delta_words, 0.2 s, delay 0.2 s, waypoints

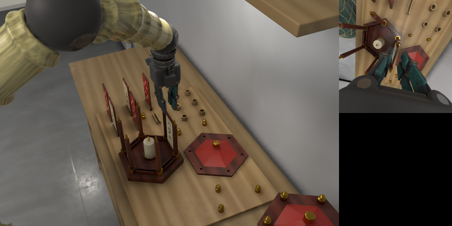R -45 742 922, 0 100 0, 93 0 37, 22. Base. Camera 974, -3 65 76, 100 5 0

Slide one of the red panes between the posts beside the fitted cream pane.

R left 10 up 29 away 33 tipaway 0 open 20 B500500500
